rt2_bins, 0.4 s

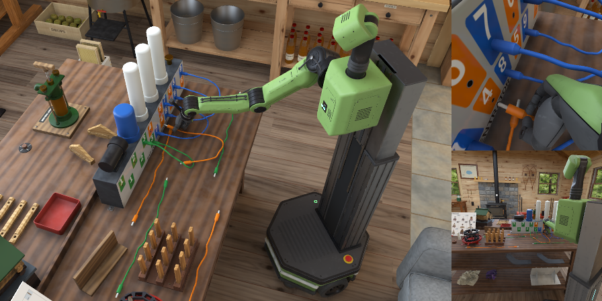R 612 -425 819, 59 10 -80, -50 -73 -46, 0, tips 17 38 106, 19 54 109, 6 45 62, -10 43 55. Base. Camera 853 977 2345, -21 -61 -76, -94 33 0

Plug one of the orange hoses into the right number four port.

0 135 122 130 128 128 128 255 128 128 128 128 128 128 128 128 128 128 128 128 128 128 128
